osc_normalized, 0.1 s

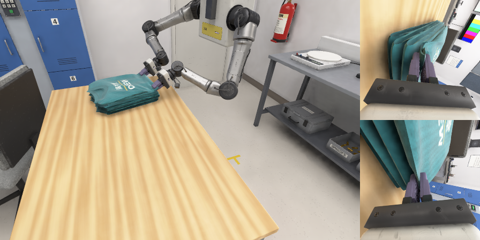R 525 -126 80, 89 4 -45, 45 3 89, 6. L 522 81 78, 89 5 -45, 45 3 89, 8. Base. Camera 923 1105 622, -39 -71 -58, -88 48 0

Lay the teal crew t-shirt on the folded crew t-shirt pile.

[0.000, 0.000, 0.000, 0.000, 0.000, 0.000, 0.55, 0.000, 0.000, 0.000, 0.000, 0.000, 0.000, 0.90, 0.000, 0.000, 0.000]
